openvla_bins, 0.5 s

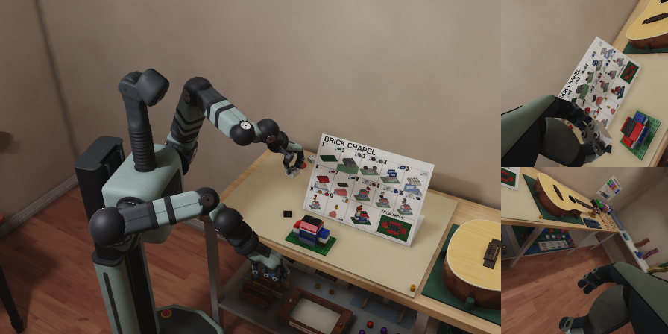R 47 277 1342, 2 82 58, 98 10 -17, 46, tips 13 10 104, 20 68 106, 5 69 106, -8 34 55. L 133 5 1646, 5 82 57, -71 43 -56, 26, tips 13 -20 104, 20 -58 105, 4 -58 105, -8 -36 47. Base. Camera 1335, -2 -81 -58

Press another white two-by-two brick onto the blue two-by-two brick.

128 128 128 128 128 128 145 128 128 128 128 128 128 128 128 128 128 128 128 128 128 128 128 128 128 35 128 128 128 128 128 128 128 128 128 128 128 128 212 101 159
